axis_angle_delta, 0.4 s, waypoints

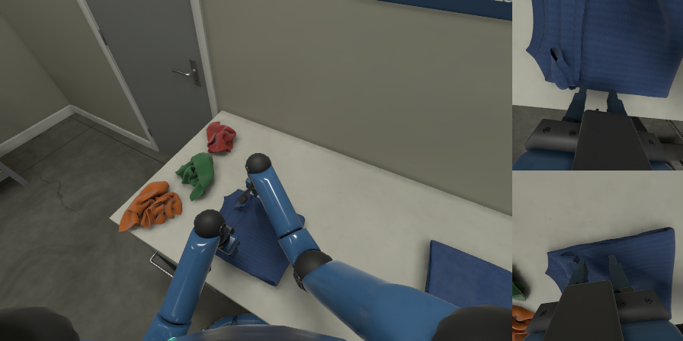R 561 -25 910, 12 -8 -99, -50 -87 1, 41. L 359 92 907, 6 -10 -99, -50 -86 6, 40. Base. Head 0 52. Camera 105 -1 1654, 62 0 -79, 0 -100 0

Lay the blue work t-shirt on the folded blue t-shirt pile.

right position: -2.8 -6.0 -0.3; rotation: 0.96 0.26 0.08 4.0
left position: -3.1 -5.9 -0.2; rotation: 0.98 -0.19 0.02 4.2; gripper: 4.3
